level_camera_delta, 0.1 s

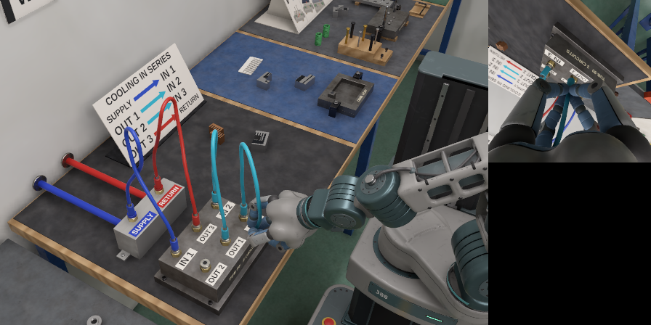R 29 830 682, -55 74 39, -63 -6 -77, 6, tips 0 -14 157, 12 0 156, 0 12 155, -14 0 157. Base. Camera 1833, 0 69 73, 100 0 0

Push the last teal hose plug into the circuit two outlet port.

R478479475490506498503t500498501i498500502m500501503r498500501 B500500500
